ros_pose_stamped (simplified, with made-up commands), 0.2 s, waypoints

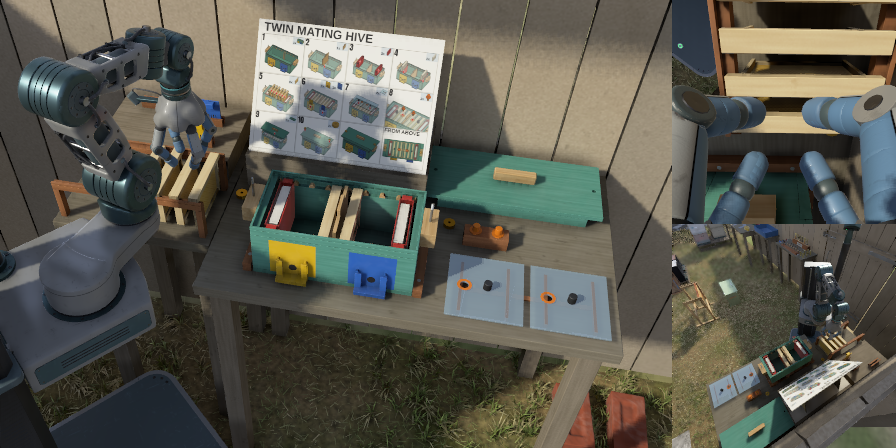R 386 146 185, 0 -1 -100, 100 -7 0, 45, tips 0 -32 158, 32 0 157, 0 32 158, -32 0 158. Base. Camera -160 -1023 1223, 45 54 -70, 78 -62 2
pose: {position: {x: 0.3856, y: 0.1457, z: 0.1847}, orientation: {x: 0.730, y: 0.683, z: -0.002, w: 0.002}}
gripper: {position: 0.0447}
thumb: {thumb_x: 0.0000, thumb_y: -0.0319, thumb_z: 0.1576}
index: {index_x: 0.0319, index_y: 0.0000, index_z: 0.1574}
middle: {middle_x: 0.0000, middle_y: 0.0318, middle_z: 0.1577}
ring: {ring_x: -0.0317, ring_y: 0.0000, ring_z: 0.1575}
base: {forward: 0.0000, left: 0.0000, turn_left: 0.000}

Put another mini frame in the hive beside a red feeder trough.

pose: {position: {x: 0.3605, y: 0.1885, z: 0.1686}, orientation: {x: 0.731, y: 0.682, z: 0.001, w: 0.000}}
gripper: {position: 0.0449}
thumb: {thumb_x: 0.0000, thumb_y: -0.0318, thumb_z: 0.1576}
index: {index_x: 0.0315, index_y: 0.0000, index_z: 0.1573}
middle: {middle_x: 0.0000, middle_y: 0.0314, middle_z: 0.1576}
ring: {ring_x: -0.0315, ring_y: 0.0000, ring_z: 0.1575}
